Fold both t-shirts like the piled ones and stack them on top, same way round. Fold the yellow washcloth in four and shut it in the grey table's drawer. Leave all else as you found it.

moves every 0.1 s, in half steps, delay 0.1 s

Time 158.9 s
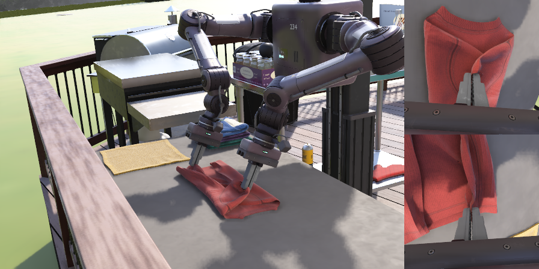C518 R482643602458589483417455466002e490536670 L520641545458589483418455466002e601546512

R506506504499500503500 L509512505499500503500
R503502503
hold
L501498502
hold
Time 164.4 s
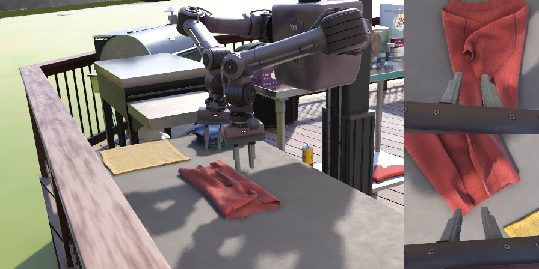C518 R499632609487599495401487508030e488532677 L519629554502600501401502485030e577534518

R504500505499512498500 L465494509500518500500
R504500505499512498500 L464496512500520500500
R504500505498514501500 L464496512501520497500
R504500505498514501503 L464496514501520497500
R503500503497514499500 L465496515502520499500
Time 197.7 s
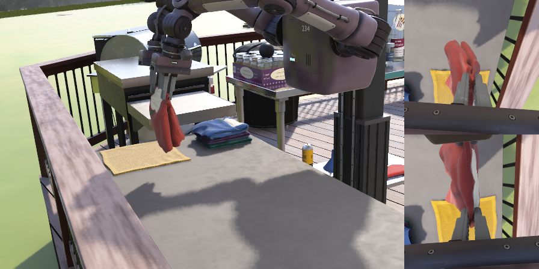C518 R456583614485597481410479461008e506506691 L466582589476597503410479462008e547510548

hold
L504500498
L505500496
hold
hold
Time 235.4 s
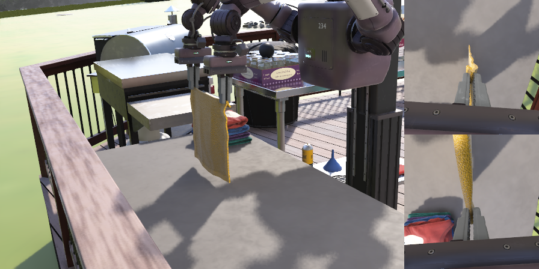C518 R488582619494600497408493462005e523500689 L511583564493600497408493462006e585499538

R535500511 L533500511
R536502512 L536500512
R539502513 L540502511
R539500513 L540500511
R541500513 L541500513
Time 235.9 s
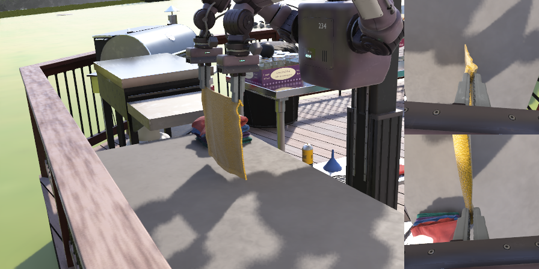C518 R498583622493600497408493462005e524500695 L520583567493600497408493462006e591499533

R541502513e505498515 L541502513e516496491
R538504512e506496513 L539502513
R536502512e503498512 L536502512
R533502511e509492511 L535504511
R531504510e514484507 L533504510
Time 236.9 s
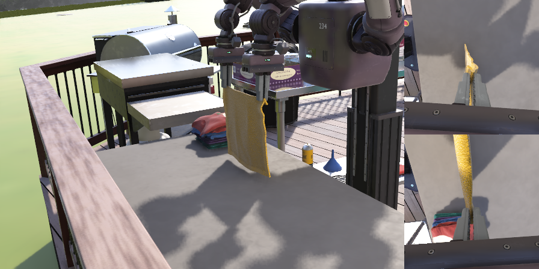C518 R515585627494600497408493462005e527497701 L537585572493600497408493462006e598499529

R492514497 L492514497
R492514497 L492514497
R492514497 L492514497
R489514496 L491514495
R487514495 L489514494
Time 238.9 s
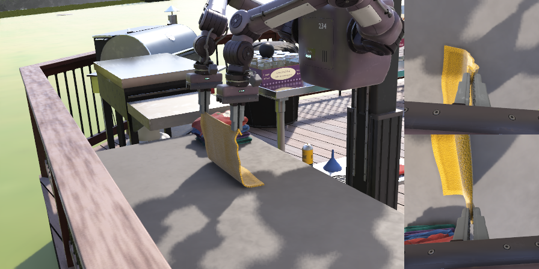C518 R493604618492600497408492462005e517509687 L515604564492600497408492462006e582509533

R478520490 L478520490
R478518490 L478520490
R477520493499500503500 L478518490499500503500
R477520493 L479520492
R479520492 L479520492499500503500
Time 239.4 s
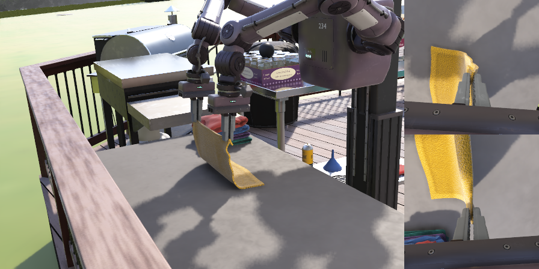C518 R486611615491600496408490462005e516512683 L508610561491600496408490462006e577513534

R479518492499500503500 L479518492
R482518493 L481516491499500503500
R482518493499500503500 L482518493e480528504
R482516493 L482518493499500503500e481532502
R482516493499500503500e492524486 L483516492e484522507
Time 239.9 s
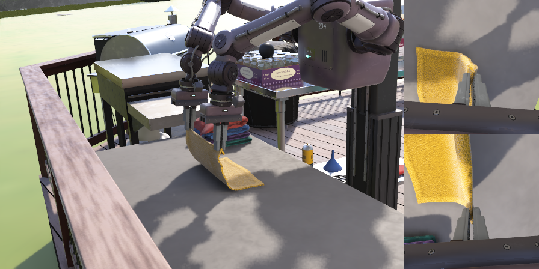C518 R480616612489599496408489462005e514516678 L502616558489599496408489462006e573518535

R483516492e491528489 L483514492
R485516496e493526488 L484514494499500503500
R487512495499500503500e493524488 L487514495
R487512495e493524490 L489514494
R487512495 L489512494
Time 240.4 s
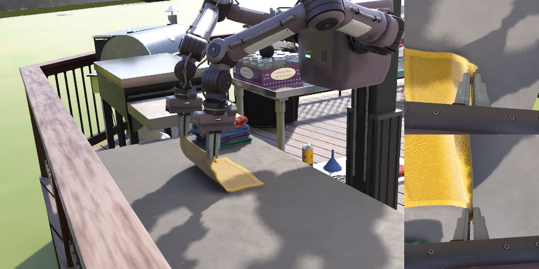C518 R475621610488599495408487462005e512522677 L497621556488599495408487462006e570521537

R489510496 L489510494499500503500
R490510498 L489508496
R492508497499500503500 L493508499
L497504499
hold
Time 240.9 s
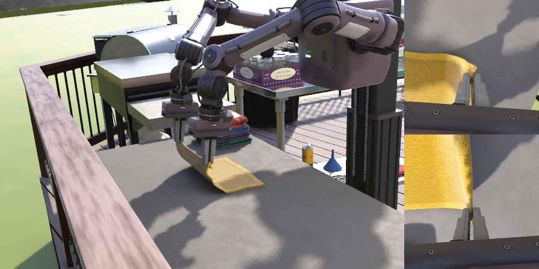C518 R471624609487599495409486462005e512524675 L494624555487599495408486462006e569524538

hold
hold
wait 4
L503498503
hold
hold
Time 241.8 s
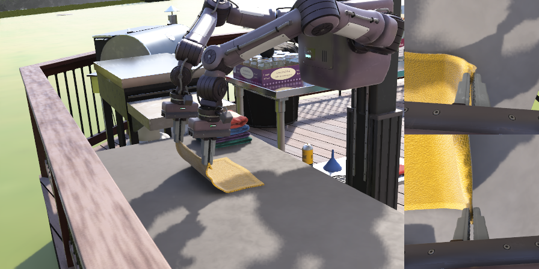C518 R471624609487599495409486462005e512524675 L494624555487599495408486462006e569524538

hold
R508500503 L508498503
R514500507 L513498505
R517498510 L517498508
R519498509 L519498509
R521498508 L522500510
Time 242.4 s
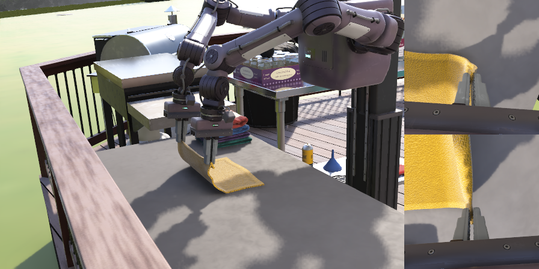C518 R474624610487599495409486462005e512524677 L496624556487599495408486462006e570523536

R524500509 L524502509
R525502511 L524502509
R525502511 L525502511
R525502511 L527504512
R525504513 L529504511
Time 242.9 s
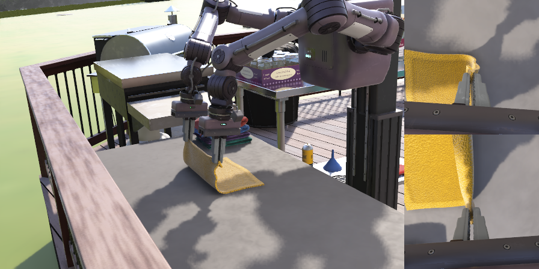C518 R480625613487599494409486462005e512523681 L502625559487599495408486462006e573523533

R530506513 L529504511
R530506513499500498500 L527504512
R529506511 L529506511
R529508511501500497500e500500500 L530510513501500497500e502500499
R530512513 L530512513
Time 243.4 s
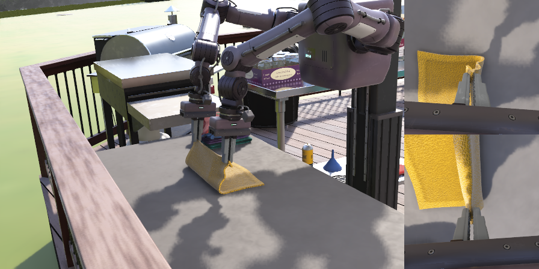C518 R488627616488599494408486462005e511523685 L510627562487599495408486462006e575523531

R530514513 L530512513
R530516513501500497500 L531516510501500497500
R529516511 L529518511
R526518510 L526518510
R526518510502500499500 L526518510499500498500
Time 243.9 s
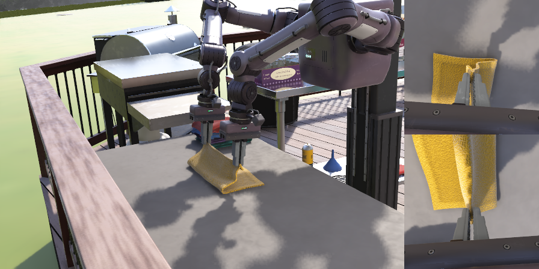C518 R495631619489599495408488462005e511525687 L517631565489599496408488462006e576524529

R525518511501500497500 L526518510501500497500
R525518511501500497500 L525518511501500497500
R525520511501500497500 L524520509501500497500
R522520510502500495500 L524520509502500495500
R519520509e498508490 L521520508
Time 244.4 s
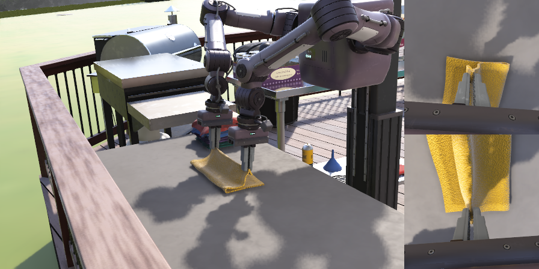C518 R502637622492600496408491462005e510528687 L524637568492600496408491462006e576528528

R516520506501500497500 L516520506501500497500
R512520503500500496500 L511520506502500495500
R508520503502500495500 L506520504502500495500
R503518503502500495500 L503518503502500495500
R503516501502500495500 L503516501502500495500e489508509
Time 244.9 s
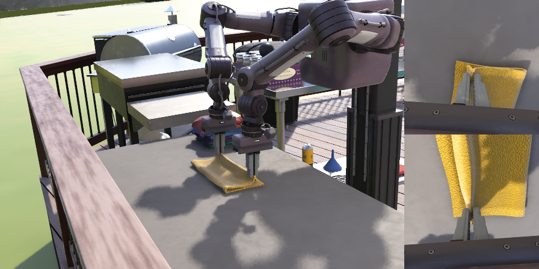C518 R505643623496600498408496462005e509531685 L527643569497600498408496462006e574531529

R503516501502500495500 L503514501503500497500e491506509
R503514501503500497500 L502512499503500497500
L502508499
R500500500
hold
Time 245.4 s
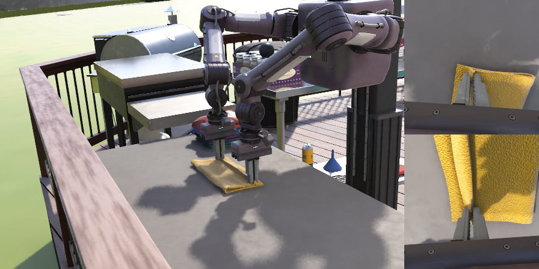C518 R505646623500600500408500462005e509533684 L527646569500600500408500462006e573532530

hold
R503500501 L500500500
R503502501500500500507 L497502499500500500507
R508502503 L503502501
R511502504500500500515 L508502503500500500515
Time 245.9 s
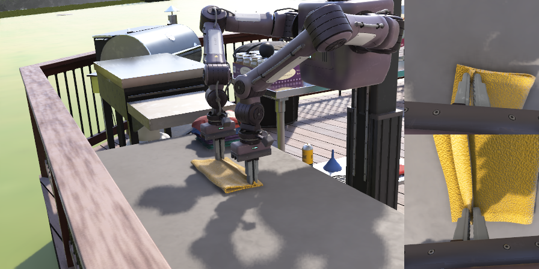C518 R505647623500600500408500462005e509534684 L527647569500600500408500462006e573533530

R511500506 L511500504
R511500506500500500518 L513500505500500500518
R511500504 L511500504
R511498504500500500508 L511498504500500500507
R511498504 L511498504
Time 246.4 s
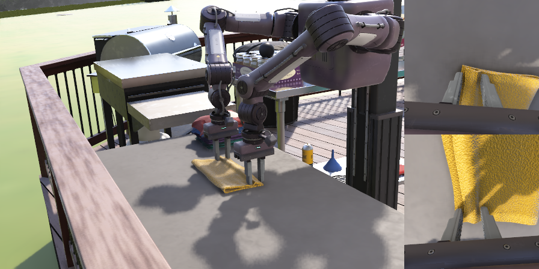C518 R508647624500600500408500462036e509534685 L529647570500600500408500462036e574533529

R509496505500500500504 L509496505498500501504
R508490503 L508490503
R505480502 L505480502
R503468501 L503468501
R503458501 L503458501
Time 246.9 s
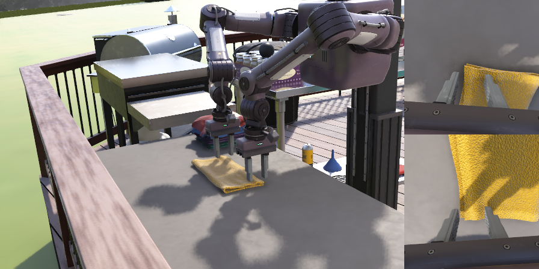C518 R509643625500600500408500462040e509531687 L531643570500600500408499462040e575530528

R500452500e506468508 L500452500
R497454499 L500454500
R500472500 L500472500
R501490502 L500490500
R501498502
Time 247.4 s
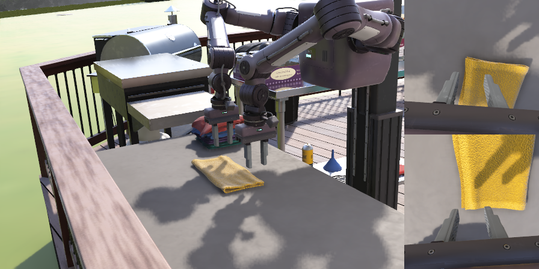C518 R509634625500600500408500462040e511526689 L530634570500600500408499462040e577526528

hold
hold
R503492501 L500498500500506500500
R503486501499500503500 L497498499502512499500
R503482501497500503500 L495498498503516501500
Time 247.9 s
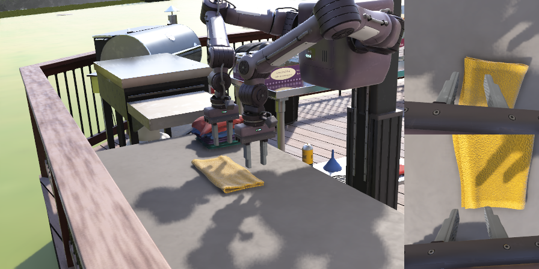C518 R509632625499600500408499462040e511525689 L530634570500600500406500466040e577525528

R503480503497500503500 L497498497501518502500e495492509
R503478503498500505500 L497498497501520502500
R504478505498500505500 L495498498501522502500
R502476505498500505500 L494498496501524502500
R501474506498500505500 L492498497501526502500
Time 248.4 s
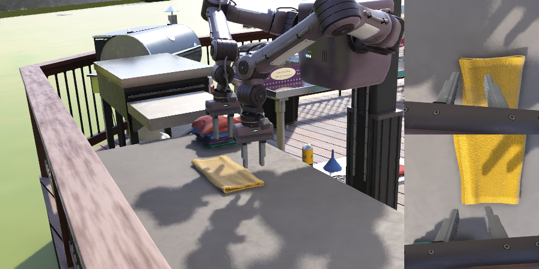C518 R509627625495600497408494462040e512522693 L528634569499600501401499486040e577524528

R501474506498502505500 L492498497501526502500
R501474506498500505500 L494498496501528502500
R501474508498500505500 L494498496501530502500e496506502
R500472511498500505500 L492498497501530502500e498514496
R498472510499500507500 L493498499503530501500
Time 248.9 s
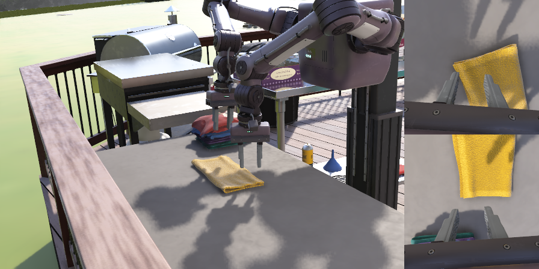C518 R509619628489599495408488462040e514518698 L525633568498600503401497514040e578524528

R498474510499500507500 L494500496503530501497
R498476510496500506500e508484514 L494498496501532502500e498510501
R496476511497500508500 L495498498501532502500
R497478512497500508500 L494500496502532504500e499508498
R495478513495500509500 L492498497502532504500
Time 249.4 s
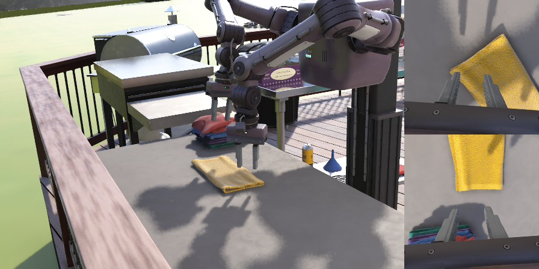C518 R507613630482598492409481463040e517514703 L523633567498600505410496543037e578525527

R493478514496500511500 L494498496501532502500
R492478517498500510500 L495498498501532502500e497508499
R493482518497500508500 L495500498501530502500
R491482519496500511500 L494502496502528504500e497510499
R489482520496500511500 L495502498502528504500
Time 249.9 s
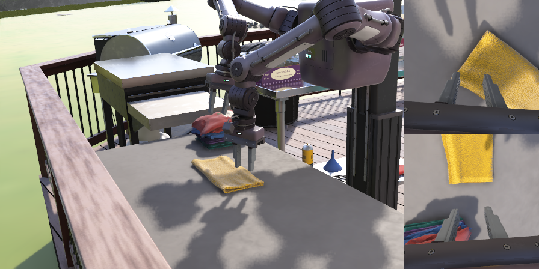C518 R504608635473596489411471464040e520513711 L520634566497600507427493568037e578526527

R491482519497500508500 L497502497502528504500
R492484521497500508500 L495504498502528504500
R492486521497500508500 L495506498502526504500e497510499
R491488519497500508500 L497508499501524502500e495524498
R491490519499500507500 L499510498499522503500
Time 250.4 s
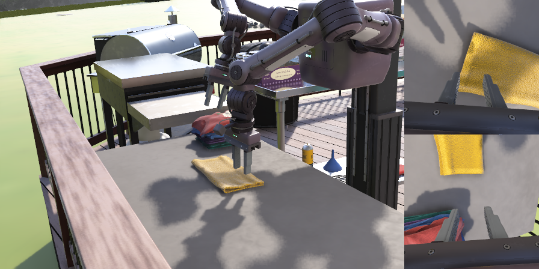C518 R501604640466593485414463465040e524514720 L519635566497600509447490584037e578529527

R493490518498502505500 L501512497499520503500
R494490516498500505500 L500510500502518504500
R493492514498500505500 L503518501502514504500
R494494511498500505500 L504526500501510502500
R499496507 L503520501e497522497
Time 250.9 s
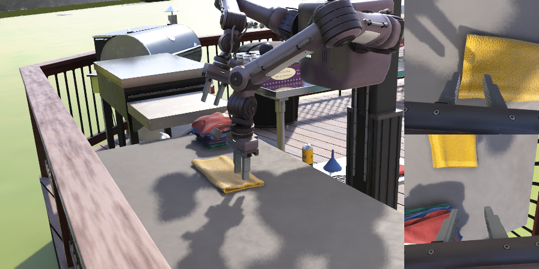C518 R499602645461591484416458466040e527517726 L519641565496599510461489592037e577531527

L502506499500502500500e497514499
hold
hold
L503502501
L503506501
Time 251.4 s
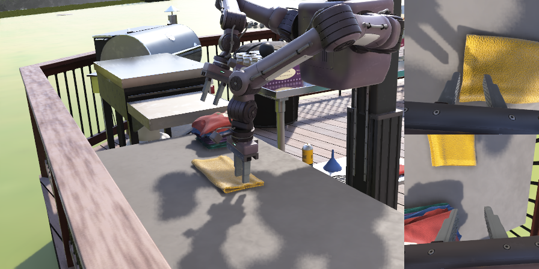C518 R499602645461591484416458466040e527517727 L519642565496599510462489592037e577533526

L503510501
R502498499 L504510500
L504512500
L505514502
L505512502
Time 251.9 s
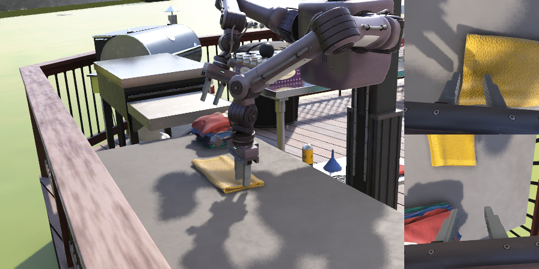C518 R499601645461591484416458466040e527517727 L519645566496599510462489592037e576535527

L505510502
L504510500
L504508500
L503504501
L503502501500500500494
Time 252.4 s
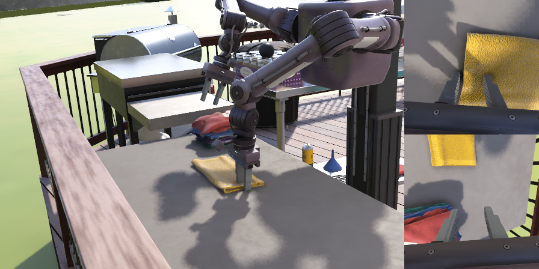C518 R499601645461591484416458466040e527517727 L520648566496599510462489592037e576536527

L502500504503500501500
L501500506505500502489
L501500506505500502500
L501500506505500502493
L501500506508500503500
